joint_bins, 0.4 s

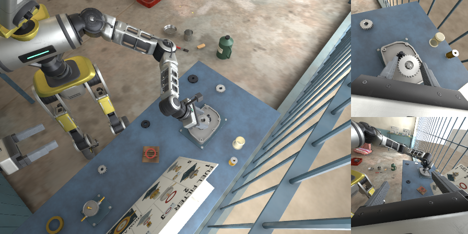R joints 53 27 -22 94 -63 88 -69, 428 -56 315, -23 94 -24, 87 31 38, 110. L joints 52 52 -50 88 -155 101 92, 520 466 94, 21 64 -74, 95 -32 0, 59. Torso joints 429. Base. Camera 821 162 905, -40 23 -89, 48 88 1

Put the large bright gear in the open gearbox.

128 128 128 128 128 128 128 255 125 126 126 125 126 123 130 113 128 128 128 128
